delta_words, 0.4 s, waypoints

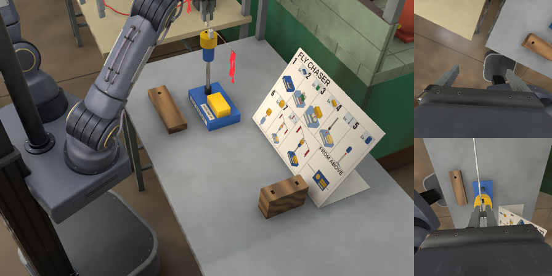R 6 761 1234, 0 100 0, 92 0 40, 13. L -395 817 1377, 0 100 0, 69 0 -72, 110. Base. Camera 1109, 1 73 68, 100 -1 0

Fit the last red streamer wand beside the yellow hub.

R left 2 down 21 away 1 ccw 1 close 13 L right 0 tipaway 0 B500500500
